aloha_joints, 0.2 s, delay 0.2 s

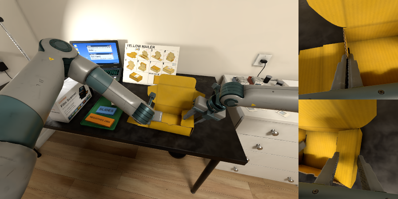R joints 97 41 -107 116 -103 52 -95, 603 -99 61, 28 35 -89, -4 -92 -38, 45. L joints 101 24 -127 124 -144 70 -63, 626 103 19, 66 -3 -75, -4 -100 0, 2. Torso joints 565. Base. Head 12 40. Camera 133 17 560, 75 16 -64, 21 -98 0
[1.764, 0.427, -2.215, 2.160, -2.518, 1.227, -1.098, 0.02, 1.694, 0.713, -1.874, 2.026, -1.805, 0.908, -1.651, 0.35, 0.565, 0.000, 0.000, 0.000, 0.210, 0.697]

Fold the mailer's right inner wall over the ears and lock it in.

[1.738, 0.418, -2.224, 2.128, -2.514, 1.208, -1.100, 0.00, 1.723, 0.451, -2.009, 2.148, -2.256, 1.339, -1.229, 0.28, 0.563, 0.000, 0.000, 0.000, 0.208, 0.697]
